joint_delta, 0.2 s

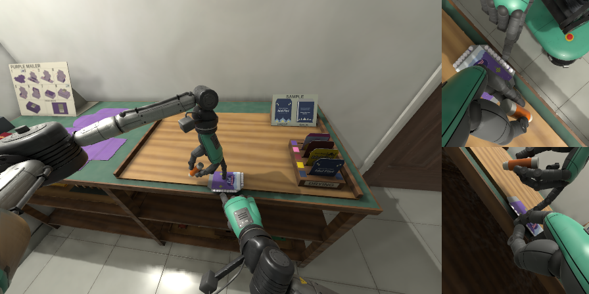R joints 44 28 -80 128 -15 -69 52, 393 86 745, 39 12 -91, 73 57 39, 0, tips 33 78 95, 29 110 121, 5 40 64, -10 37 59, -22 38 55. L joints 90 48 -77 99 91 -102 -38, 459 223 828, -20 60 -77, 12 80 59, 12, tips 16 -32 124, 21 -59 127, 4 -58 126, -23 -135 106, -20 -37 55. Torso joints 159. Base. Head 18 29. Camera 188 28 1205, 69 27 -67, 30 -95 -7

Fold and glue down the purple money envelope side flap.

R505498506501510496495500t500501500i500500500m500499501r500500500l500500500 L501490490491493490504488t501489497i499508497m500505498r498498498l500501501 B500500500
